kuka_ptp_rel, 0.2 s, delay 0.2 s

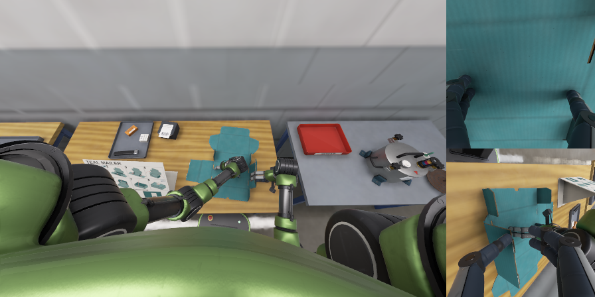R joints 1 -18 117 0 -99 -91, 345 -138 174, 1 64 -77, 0 77 64, 27, tips 0 -23 146, 12 21 146, -12 21 146. L joints -40 9 63 -35 -92 -52, 422 22 11, 7 -2 -100, 15 99 -1, 126, tips 0 83 140, 12 -84 140, -12 -81 142. Torso joints 797. Base. Camera 92 7 983, 46 6 -89, 12 -99 0

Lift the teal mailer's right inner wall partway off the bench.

R: PTP_REL {A1 -5.94, A2 -5.90, A3 0.00, A4 -4.29, A5 11.02, A6 11.07}
R: GRIP(16.8)
R: SET_thumb({thumb_x 0.0, thumb_y 7.0, thumb_z -1.9})
R: SET_index({index_x 0.0, index_y -4.7, index_z -1.1})
R: SET_middle({middle_x 0.0, middle_y -4.7, middle_z -1.1})
L: PTP_REL {A1 0.00, A2 0.03, A3 -0.06, A4 0.00, A5 0.01, A6 0.01}
L: SET_thumb({thumb_x 0.0, thumb_y 0.0, thumb_z 1.0})
